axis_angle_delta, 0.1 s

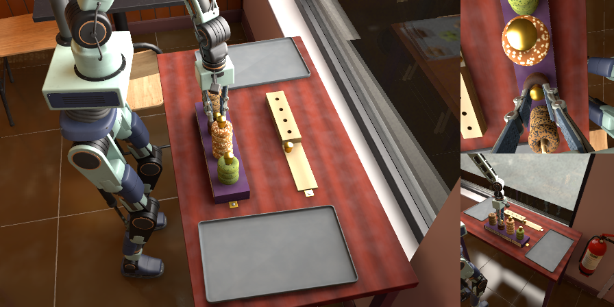R 365 -114 126, 0 0 -100, -96 -27 0, 25. Base. Camera 383 -1104 1113, 1 64 -76, 100 -3 -1

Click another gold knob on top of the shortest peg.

rotation: 0.46 -0.70 -0.55 0.1; gripper: 4.0
base: 0.0 0.0 0.0
